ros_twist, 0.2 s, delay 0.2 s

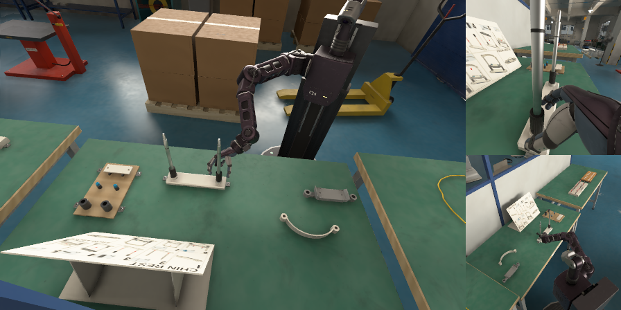R 703 -223 64, 59 19 -78, 35 -94 4, 60, tips 13 3 105, 20 76 106, 5 76 106, -8 34 55, -18 32 50. Base. Camera 1153 47 741, -62 -29 -73, -49 87 6

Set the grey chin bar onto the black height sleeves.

twist: {linear: {x: -0.159, y: 0.110, z: 0.048}, angular: {x: 0.11, y: -0.02, z: 0.48}}
gripper: {position: 0.070}
thumb: {thumb_x: 0.000, thumb_y: 0.000, thumb_z: 0.000}
index: {index_x: 0.000, index_y: 0.000, index_z: 0.000}
middle: {middle_x: 0.000, middle_y: 0.000, middle_z: 0.000}
ring: {ring_x: 0.000, ring_y: 0.000, ring_z: 0.000}
little: {little_x: 0.000, little_y: 0.000, little_z: 0.000}
cmd_vel: {linear: {x: 0.000, y: 0.000}, angular: {z: 0.00}}
